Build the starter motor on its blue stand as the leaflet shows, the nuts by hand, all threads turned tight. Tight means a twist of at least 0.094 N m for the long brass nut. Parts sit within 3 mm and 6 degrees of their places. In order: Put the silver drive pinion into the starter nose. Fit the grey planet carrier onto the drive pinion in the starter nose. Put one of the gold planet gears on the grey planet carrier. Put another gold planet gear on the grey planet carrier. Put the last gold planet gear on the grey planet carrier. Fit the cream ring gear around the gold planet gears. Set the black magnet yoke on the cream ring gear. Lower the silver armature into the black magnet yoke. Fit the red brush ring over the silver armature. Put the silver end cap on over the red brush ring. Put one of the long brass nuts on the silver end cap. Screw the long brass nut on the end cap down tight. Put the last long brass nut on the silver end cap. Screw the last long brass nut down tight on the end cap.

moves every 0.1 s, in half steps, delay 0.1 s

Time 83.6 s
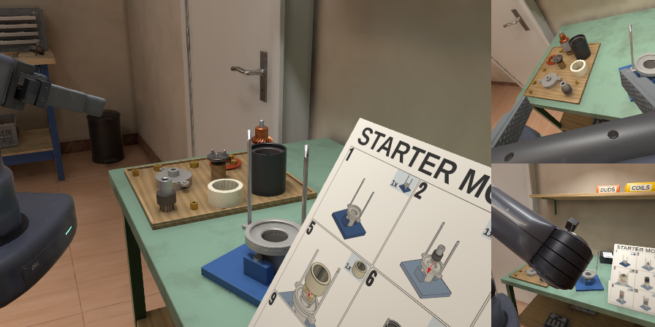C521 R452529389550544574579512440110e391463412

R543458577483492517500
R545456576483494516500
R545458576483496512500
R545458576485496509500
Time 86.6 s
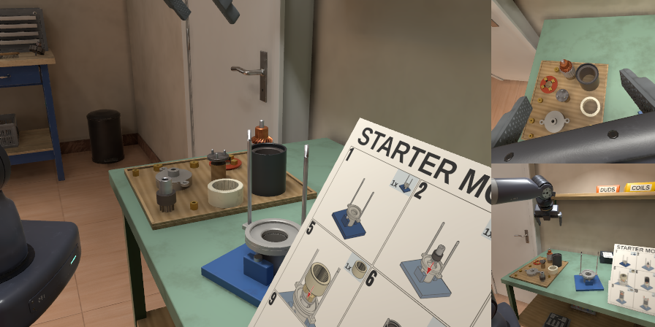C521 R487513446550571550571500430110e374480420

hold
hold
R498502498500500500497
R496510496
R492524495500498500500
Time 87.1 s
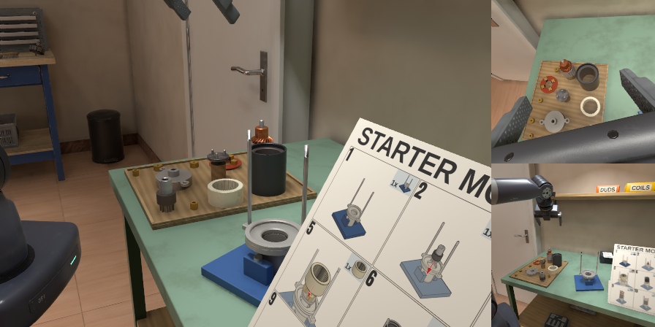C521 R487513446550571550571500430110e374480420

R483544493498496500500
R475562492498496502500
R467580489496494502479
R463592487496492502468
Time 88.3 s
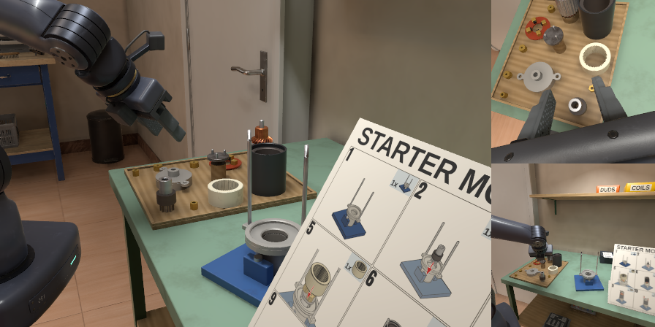C521 R467563440540575552580499440043e370481423

R479552492
R487534493498498502500
R494516497
hold
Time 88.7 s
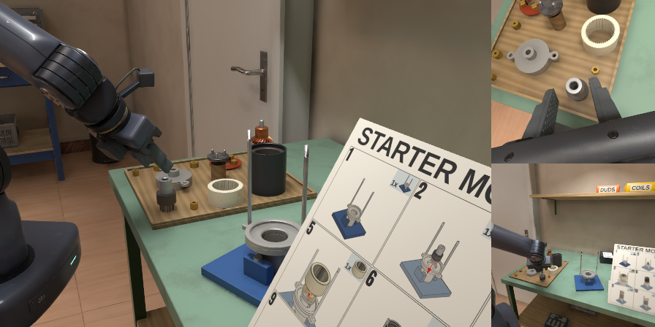C521 R463576439538576553581500442040e375480423

hold
hold
hold
R502504502
R506510505
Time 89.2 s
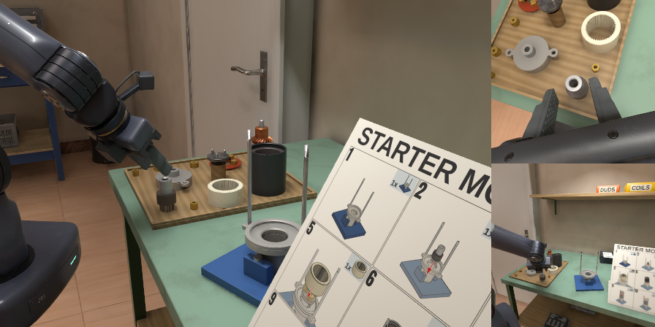C521 R462576439537577552582500442040e376480422

R509520511
R511526515500500500495
R512526517
R509522515
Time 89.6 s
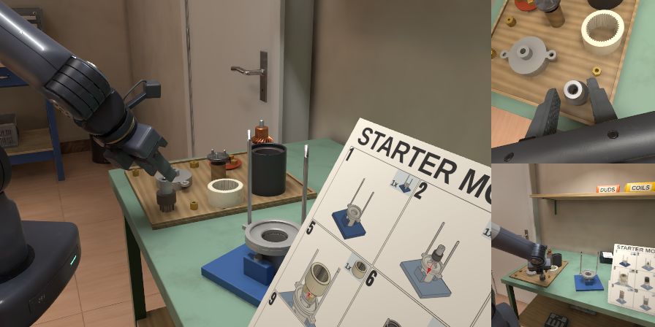C521 R464581441537577552582500442035e380479421

R505514510
R502508504
hold
R500500500500500498497
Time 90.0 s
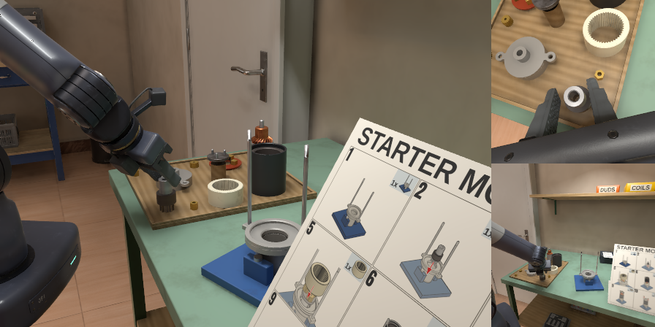C521 R466584443537577552582500442035e385479420

R500500500500500498497
R500500500500500500466
hold
hold
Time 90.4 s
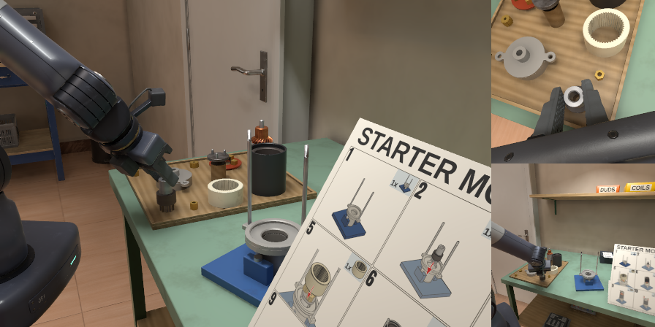C521 R466584444538577552582499442023e385479420

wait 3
R500492498
R500482498
R502466498
R506452495500502500500
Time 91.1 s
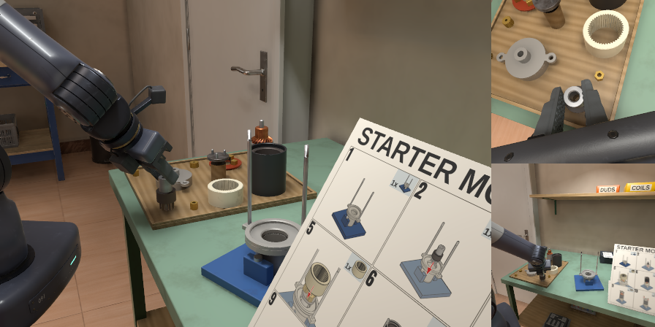C521 R466581443538577552582499442023e381479420

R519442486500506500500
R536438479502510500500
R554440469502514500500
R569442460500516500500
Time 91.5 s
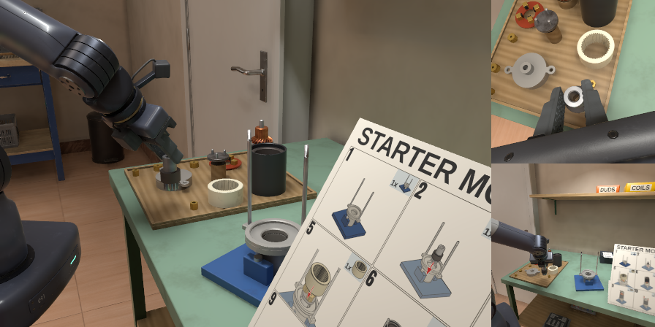C521 R470570441540577551579500439023e377480421

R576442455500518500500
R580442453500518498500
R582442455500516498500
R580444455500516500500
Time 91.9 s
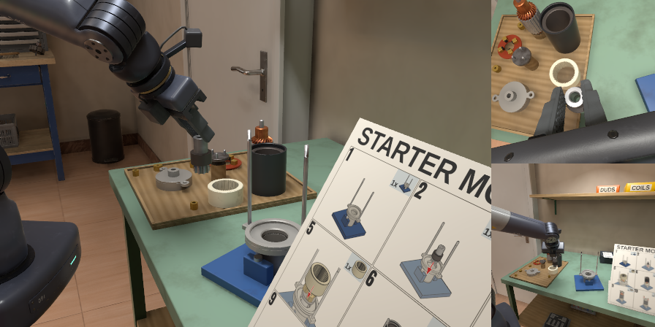C521 R488556431546576545570500428007e387479420

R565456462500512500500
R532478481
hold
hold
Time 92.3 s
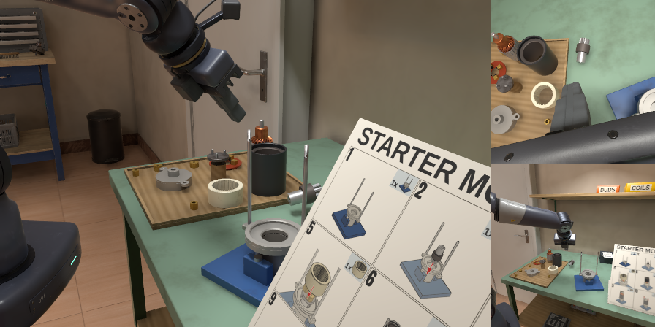C521 R499549425549577542565500424000e392479419

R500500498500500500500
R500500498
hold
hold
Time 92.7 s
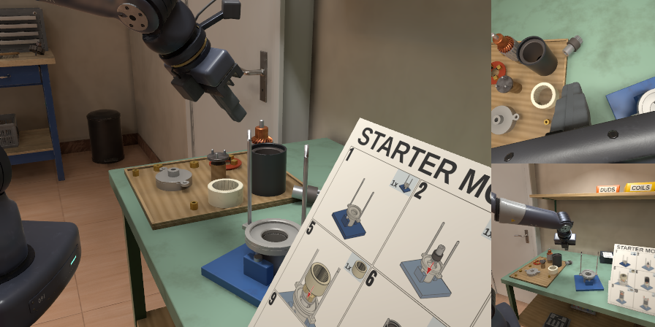C521 R499549425549577542565500424000e392479419

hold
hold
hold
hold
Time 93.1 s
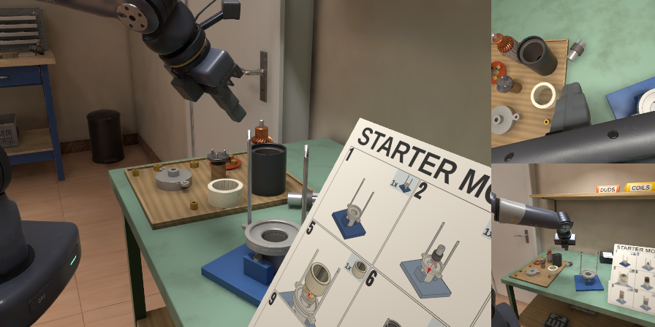C521 R499549425549577542565500424000e392479419

R500498500500500500540
hold
hold
hold
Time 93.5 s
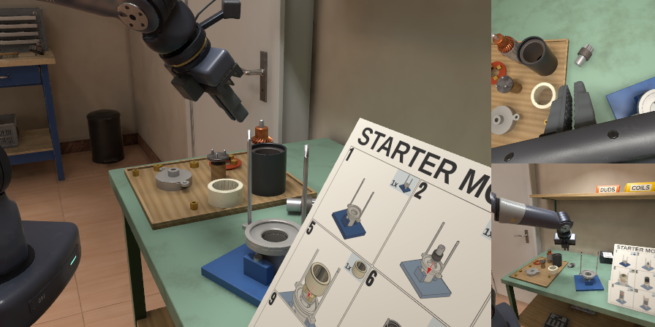C521 R499549425549577541565500424015e392479419

hold
hold
hold
hold
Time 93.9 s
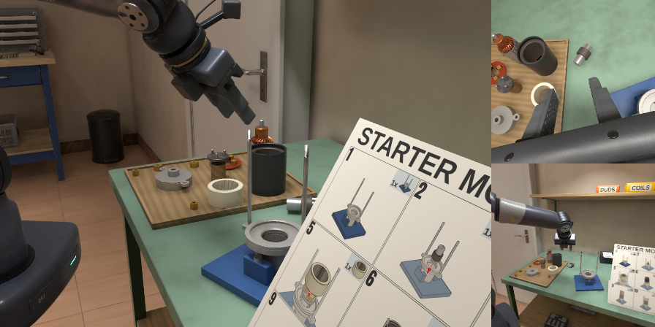C521 R499549425549577541565500424040e392479419

hold
hold
hold
hold
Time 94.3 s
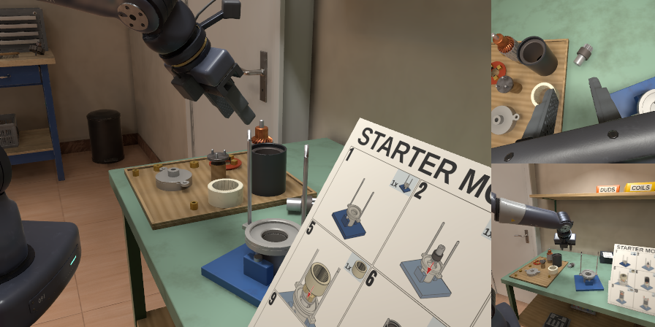C521 R499549425549577541565500424040e392479419

hold
hold
R500502500498496498500
R502506502494492495500
R505512506487484491500
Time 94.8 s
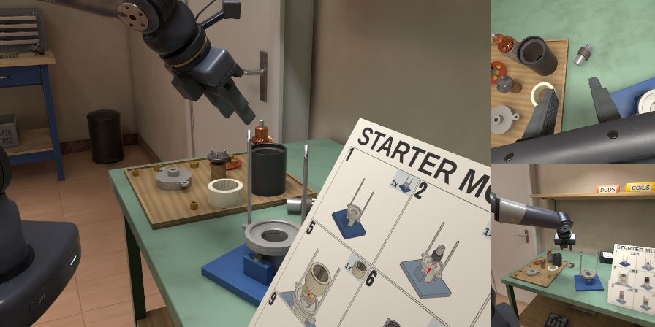C521 R499549425549577541566498425040e393479419

R507516507481476490500
R511520509477472486500
R513522511473468484500
R511524511473466484500
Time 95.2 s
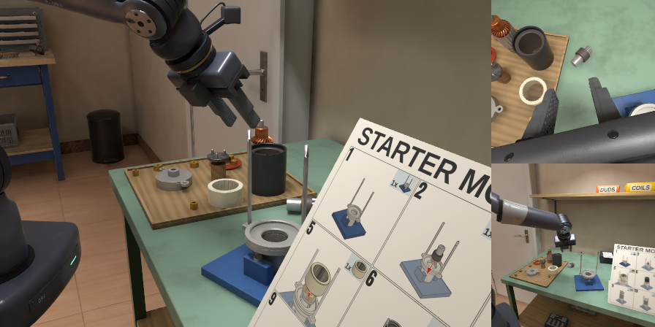C521 R501553427549578539576484437040e395479418

R511524511473464484500
R511524511473464484500
R511524513471466484500
R511522511473466486500
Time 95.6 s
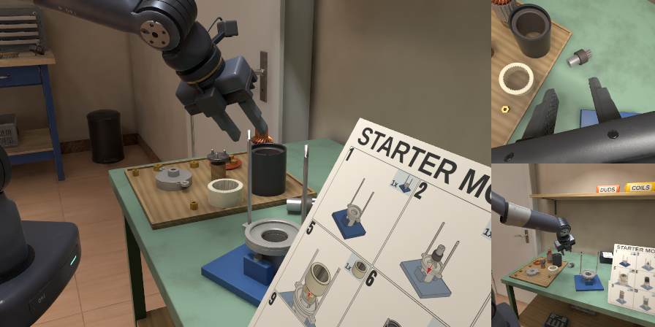C521 R504558429548580535586464465040e398480418

R511522511473464486497
R513524511473464486497
R511524511473466486500
R513524511473466486500
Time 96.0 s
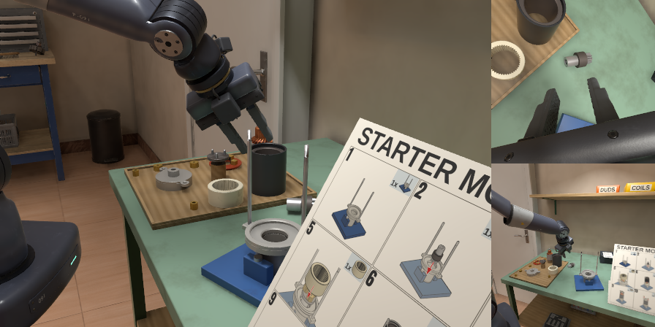C521 R507564432548582530586449502037e403480419

R511522511473464486500
R511522511473464488500
R511524511471464488500
R513524511471464488500
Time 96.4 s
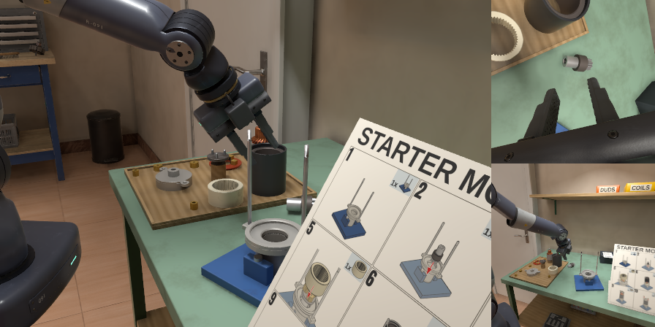C521 R509568434548583526578445531037e406481419

R511524511473464490500
R511522511473464490500
R511522511473464490500
R513522511473464490500
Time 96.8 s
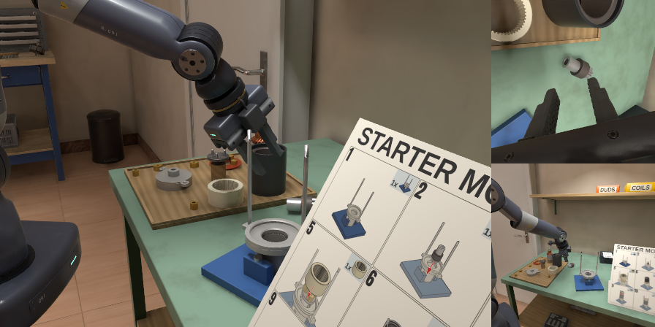C521 R512574437548585522560450562037e411482421

R513522511473464490500
R511524511473464490500
R511522509471464490500
R511520509475468492500
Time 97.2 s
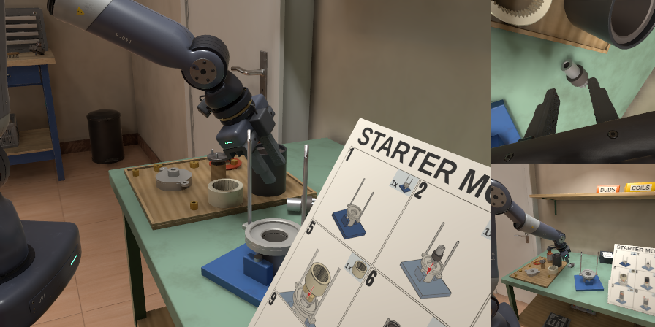C521 R515580440549585517533464587037e417484423

R509516509479472494500
R506512505484480497500
R502508502490488499500
R500502500
